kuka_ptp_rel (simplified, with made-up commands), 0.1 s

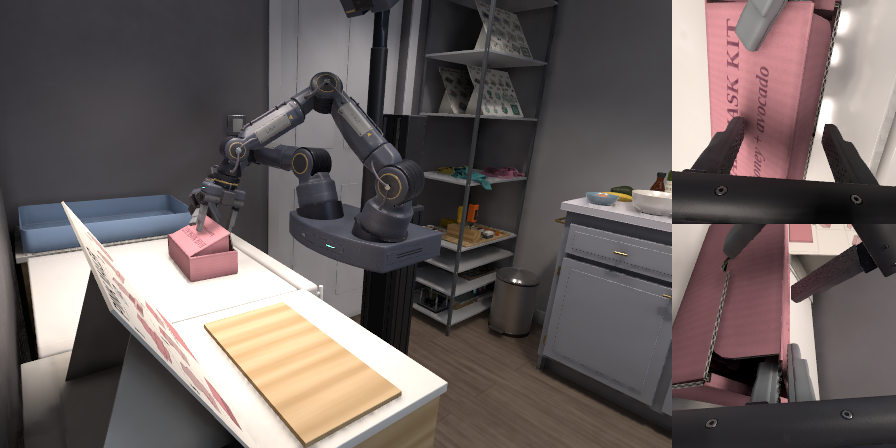R joints 78 67 66 119 0 8 -173, 488 -178 942, 62 72 -31, 41 3 91, 5. L joints -75 67 -54 91 36 43 -80, 467 -95 945, 28 -2 -96, -96 6 -28, 70. Torso joints 543. Base. Camera 906 921 1271, -63 -73 -27, -77 64 5

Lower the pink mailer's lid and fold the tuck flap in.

R: GRIP(0.0)
L: PTP_REL {A1 0.03, A2 -0.24, A3 0.10, A4 0.32, A5 0.12, A6 -0.32, A7 -0.19}
